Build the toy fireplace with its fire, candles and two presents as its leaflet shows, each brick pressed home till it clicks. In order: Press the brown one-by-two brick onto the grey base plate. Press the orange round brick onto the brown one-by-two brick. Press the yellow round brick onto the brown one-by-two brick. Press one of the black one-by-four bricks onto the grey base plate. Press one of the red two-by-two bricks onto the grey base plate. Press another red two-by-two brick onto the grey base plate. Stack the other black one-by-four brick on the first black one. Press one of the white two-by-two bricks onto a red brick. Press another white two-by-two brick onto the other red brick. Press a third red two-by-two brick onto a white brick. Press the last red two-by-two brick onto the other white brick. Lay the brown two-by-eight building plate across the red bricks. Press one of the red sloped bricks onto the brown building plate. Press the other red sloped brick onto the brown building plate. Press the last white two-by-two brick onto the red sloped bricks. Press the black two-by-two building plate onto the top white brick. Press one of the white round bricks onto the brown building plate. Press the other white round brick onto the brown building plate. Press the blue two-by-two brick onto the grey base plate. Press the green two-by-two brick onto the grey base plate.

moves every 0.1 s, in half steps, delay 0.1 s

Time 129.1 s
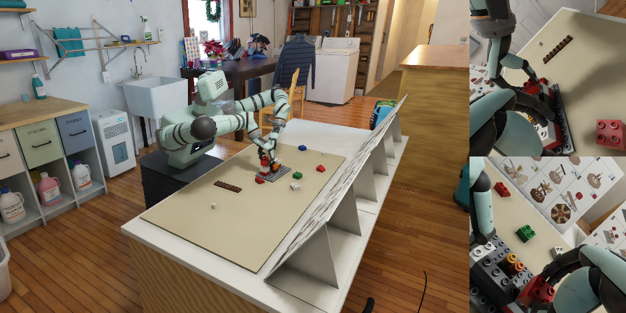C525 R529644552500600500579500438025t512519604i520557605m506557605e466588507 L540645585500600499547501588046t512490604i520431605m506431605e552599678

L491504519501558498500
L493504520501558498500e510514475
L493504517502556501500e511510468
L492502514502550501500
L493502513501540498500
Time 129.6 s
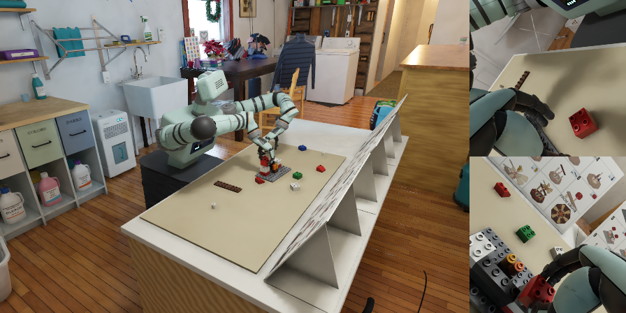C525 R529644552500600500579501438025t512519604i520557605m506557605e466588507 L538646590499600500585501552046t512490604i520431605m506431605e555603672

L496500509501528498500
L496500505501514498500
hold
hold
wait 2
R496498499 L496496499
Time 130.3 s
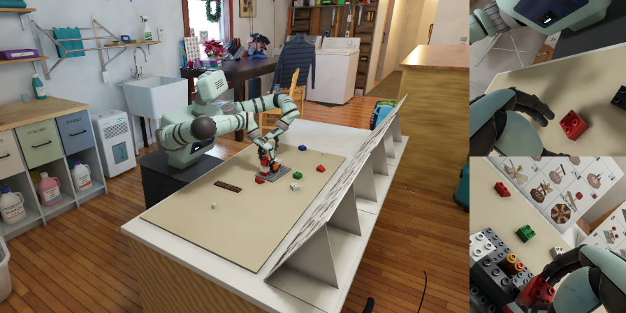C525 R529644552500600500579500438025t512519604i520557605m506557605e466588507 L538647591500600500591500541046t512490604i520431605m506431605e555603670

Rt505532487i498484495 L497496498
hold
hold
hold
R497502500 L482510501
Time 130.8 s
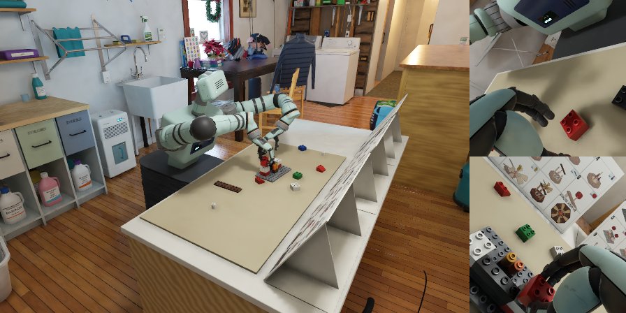C525 R528644552500600500579500438025t513519604i520558605m506557605e466588507 L538647591500600500591500541046t512490604i520431605m506431605e555603670

R496504499500504500500 L466524503
R496506499 L465532504
R498506499 L470534503t500497500i500503500m500503500
R498506499 L482534501t500494500i500505500m500505500
R498510499 L492528501i500505500m500505500
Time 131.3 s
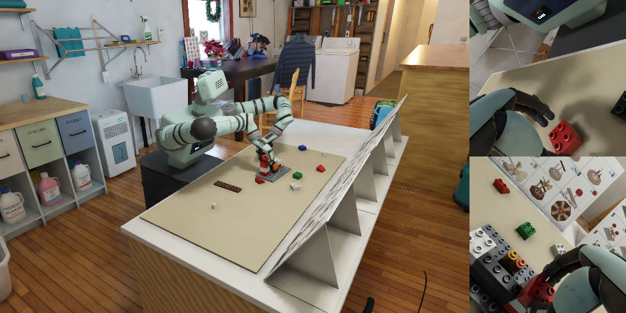C525 R528646552500600500578500437025t513519604i520557605m506557605e466589507 L530656592500600500591500541041t512488604i520434605m506434605e556607671

R498516499 L497514500t500495500i500505500m500505500
R497524500 L498502499t500496500i500505500m500505500
R497524500 Lt500496500i500505500m500505500
Lt500496500i500505500m500505500
Lt500501500i500505500m500506500
Lt501494499i500503500m500503499
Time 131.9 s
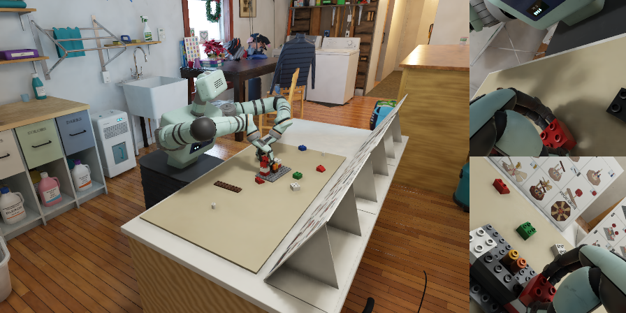C525 R528647552501600500578500437025t513519604i520557605m506557604e467589507 L530658592500600500591500541029t512483605i520441605m506441606e556609671

Lt502480495i499508498m499508497
Lt503467488i498512496m499512494
Lt504467487i498514495m499514494
Lt504467486i498517494m499516493
L501498498t503468487m499517493
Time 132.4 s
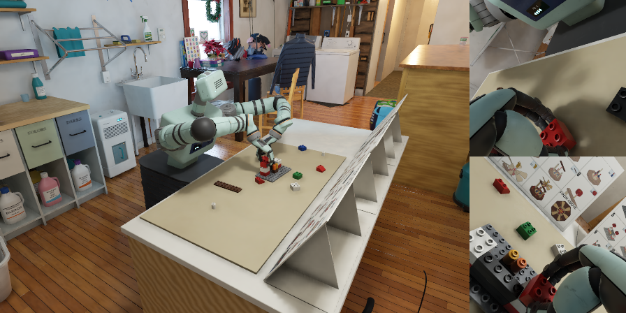C525 R528647552501600500578500437025t513519604i520557605m506557604e467589507 L530658592500600500591500541025t513480604i520442605m505442605e556609671

hold
L501496498
hold
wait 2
R497510500 L500498500
R497502500
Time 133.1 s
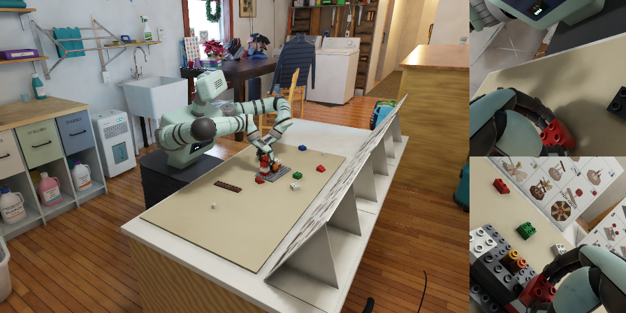C525 R528647552501600500578500437025t513519604i520557605m506557604e467589507 L530658592500600500591500541025t512480604i520442605m505442605e556609670

R497502500
hold
hold
R497500500
R497498500
R497494500
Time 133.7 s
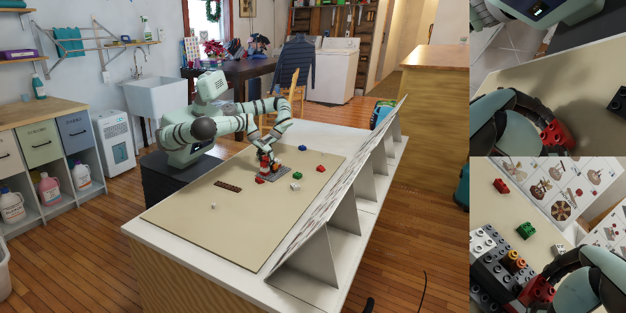C525 R528646552500600500578500437025t513519604i520557605m506557604e467588507 L531658592500600500591500541025t512480604i520442605m505442605e556609671

R498490499503498502500
hold
R497496500
hold
hold
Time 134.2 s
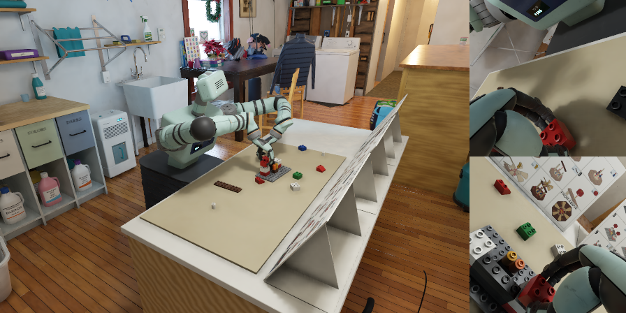C525 R528645552499600502578502438025t513519604i520557605m506557605e466588507 L531658592500600500591500541025t512480604i520442605m505442605e556608671

R498500499498500499500
R498502499498500496500
R498504499
R497506498
R497508498
R497508500
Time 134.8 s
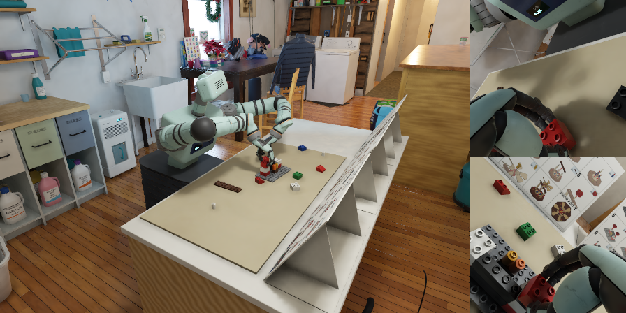C525 R528646552500600501578500438025t513519604i520557605m506557605e466589506 L531658592500600500591500541025t512480604i520442605m505442605e556608671

R497516500
R497522500
R497518500
hold
hold
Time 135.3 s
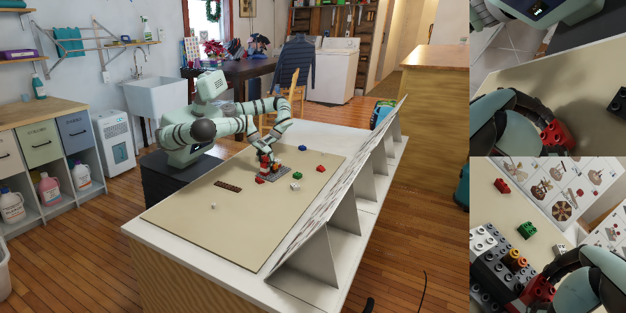C525 R528648552501600500578499438025t513519604i520557605m506557604e467590506 L530658592500600500591500541025t512480604i520442605m505442605e556609671

R497506500t501517496i499492498m499491498 L501478498
R497498500t500501500i500500501m500499500 L501454496
R497498500t500499500i500501500m500501500 L509438481500492500500e498470486
Rt500499500i500502500m500502500 L517434466500480500500e498468479
Rt500499500i500502500m500502500 L530448445500466500500e501478468
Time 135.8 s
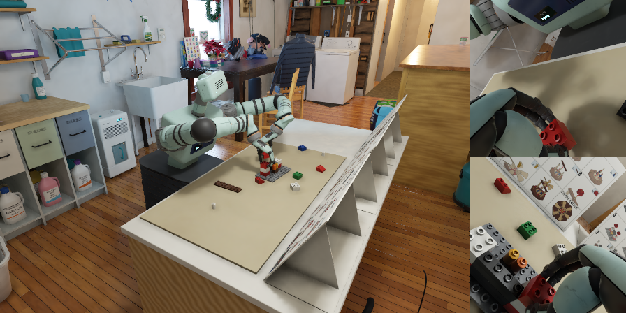C525 R528647552500600501578500438029t513517604i520559605m506558605e466590506 L532648589500600500589500545025t512480604i520442605m505442605e555603668

R497494500t500498500i500503500m500502500 L539466432500454500500e503488458
R497476500t500494500i500507500m500507500 L541478431500452500500e503490462
R494456498500498500500t500495500i500506500 L536486440498458499500
R481450489500486500500t500498500i500503500m500504500 L521504464498474499500
R466456478500474500500 L506520485
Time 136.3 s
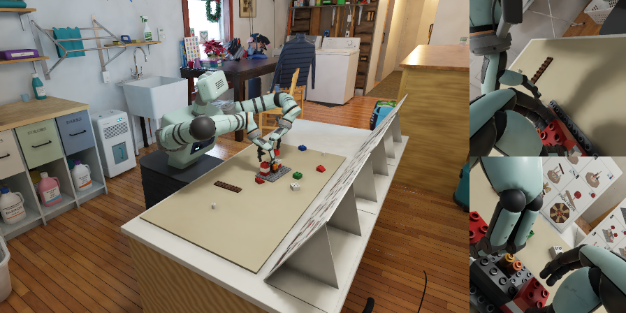C525 R528641551500600501580500439041t513512604i520566605m506566605e462586505 L542641572499600501566500575025t512480604i520442605m505442605e556600660

R456478468500460500500 L499516494
R451502465500450500500t500499500i500501500m500501500
R450512464500446500500
R450514464500444500500
R449514465500444500500
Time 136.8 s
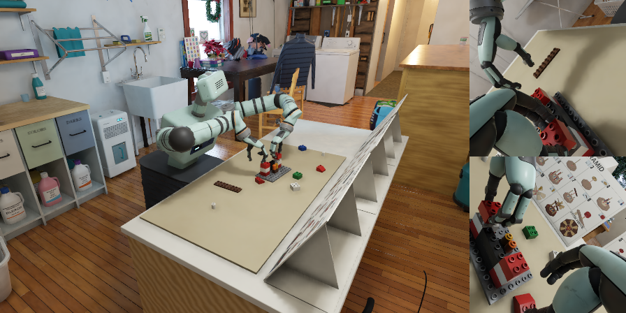C525 R515639542501600501598500479042t513512604i520566605m506567605e441597489 L543644571500600500565500576025t512480604i520442605m505442605e556601660

R450512466500446500500 L499498502
R450512466499446502500
R450514466500444503500
R450514466502444501500
R451514465502444501500
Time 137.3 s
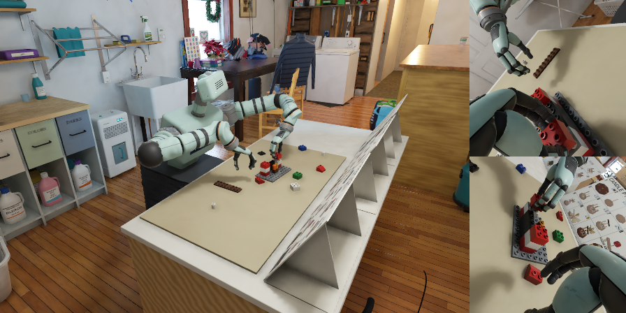C525 R501644533500600500595500532043t513511604i520567605m506567605e416604484 L543644571500600500565500576025t512480604i520442605m505442605e556601659

R451512465502446501500
R453512466502446501500
R456512468500448500500
R458510472499452502500
R466508478500464503500
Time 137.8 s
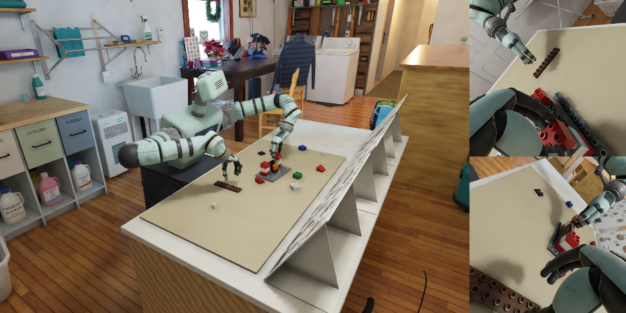C525 R489648523501600500567499574043t513511604i520567605m506567605e403605485 L543644571500600500565500576025t512480604i520442605m505442605e556601659

R478506486500476503500
R489500495500488503500
R496498499
hold
R499498502500500500500
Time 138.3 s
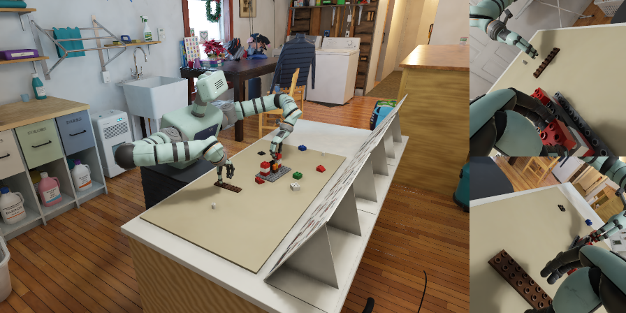C525 R485649520500600501555500584043t513511604i520567605m506567605e402605485 L543644571500600500565500576025t512480604i520442605m505442605e556601659

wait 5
R500496503 L498498503
hold
hold
hold
R498498503i500502500
Rt500495501i499507501m499492497
Rt500487501i496515501m498476483
